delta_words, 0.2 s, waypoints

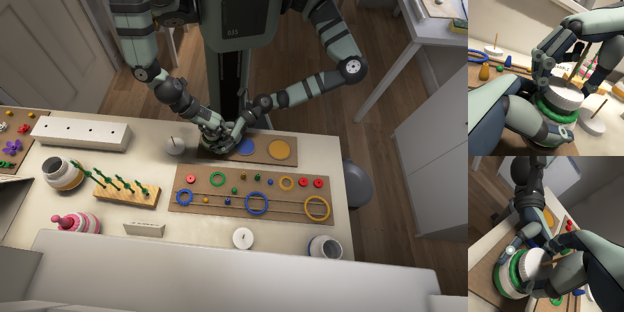R -54 637 424, 2 100 0, 98 -2 -18, 47, tips 14 7 104, 20 67 105, 6 67 105, -9 36 47. L -53 677 427, -95 31 -7, -7 0 100, 66, tips 13 -1 105, 18 -78 107, 4 -80 105, -10 -79 102. Base. Camera 1478, 2 88 47, 100 -2 0

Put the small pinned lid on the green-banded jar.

R right 1 down 2 tipaway 0 close 15t501516499i499492499m499494499r500500500 L right 0 tipaway 0 close 15t499454491i499519501m499517499r501509500 B500500500
